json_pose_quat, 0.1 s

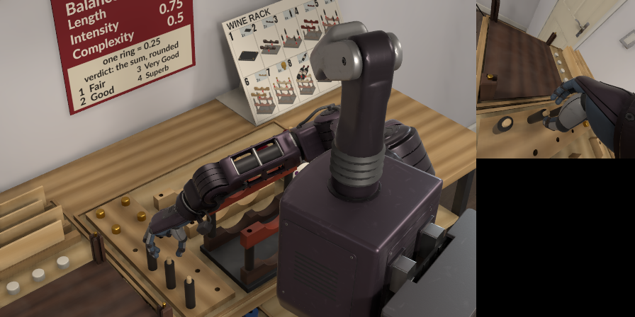R 505 -97 130, -1 0 -100, 83 55 -1, 33, tips 12 17 104, 20 62 105, 5 62 105, -8 34 55, -18 33 50. Base. Camera -299 670 1209, 50 -62 -61, -78 -62 -1
{"arm": {"position": [0.505, -0.097, 0.130], "rotation": [0.003, -0.474, -0.880, 0.002], "gripper": 0.033, "thumb": [0.012, 0.017, 0.104], "index": [0.020, 0.062, 0.105], "middle": [0.005, 0.062, 0.105], "ring": [-0.008, 0.034, 0.055], "little": [-0.018, 0.033, 0.050]}, "base": [0.000, 0.000, 0.000]}

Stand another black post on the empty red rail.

{"arm": {"position": [0.505, -0.097, 0.127], "rotation": [0.002, -0.474, -0.880, 0.000], "thumb": [0.013, 0.016, 0.105], "middle": [0.005, 0.063, 0.106]}}
